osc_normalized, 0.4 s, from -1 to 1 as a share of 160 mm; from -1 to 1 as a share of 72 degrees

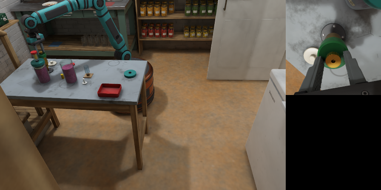R 608 -503 972, 0 0 -100, 87 -49 0, 36. Base. Camera 2006 409 1674, -78 -9 -62, -7 100 -6

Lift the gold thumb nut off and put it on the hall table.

[0.004, -0.002, 0.001, 0.003, 0.004, -0.643, 0.35, 0.000, 0.000, 0.000]
